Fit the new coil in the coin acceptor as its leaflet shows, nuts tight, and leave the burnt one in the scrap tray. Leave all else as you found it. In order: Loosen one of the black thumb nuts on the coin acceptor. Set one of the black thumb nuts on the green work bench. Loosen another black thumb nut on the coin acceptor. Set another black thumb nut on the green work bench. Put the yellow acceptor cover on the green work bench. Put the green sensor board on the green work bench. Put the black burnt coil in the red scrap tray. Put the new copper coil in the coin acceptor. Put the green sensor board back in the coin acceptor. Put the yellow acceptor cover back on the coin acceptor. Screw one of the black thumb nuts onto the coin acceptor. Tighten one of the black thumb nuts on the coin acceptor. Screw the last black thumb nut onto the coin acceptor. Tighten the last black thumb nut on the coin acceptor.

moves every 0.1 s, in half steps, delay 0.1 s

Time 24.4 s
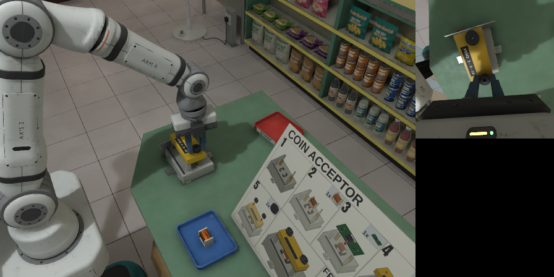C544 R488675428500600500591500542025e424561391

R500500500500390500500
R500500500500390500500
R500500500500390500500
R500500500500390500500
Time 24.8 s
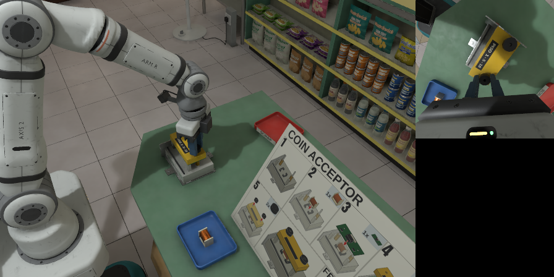C544 R488675428500600500530500595025e424561391

R500500500500404500510
R500500500500482500507
R500500500500564500500
R500500500500602500500
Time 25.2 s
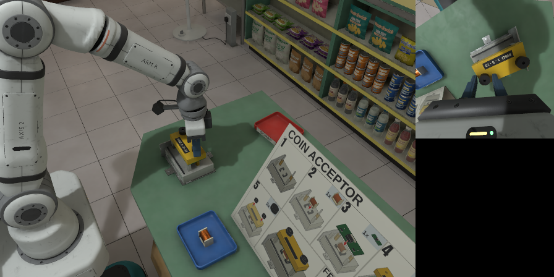C544 R488675428500600500494500600034e424561391

R500500500500610500500
R500500500500612500500
R500500500500612500500
R500500500500610500500
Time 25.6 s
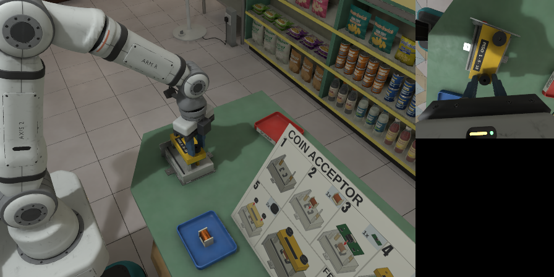C544 R488675428500600500570500572032e424561391

R500500500500610500500
R500500500500610500500
R500500500500610500500
R500498500500610500500
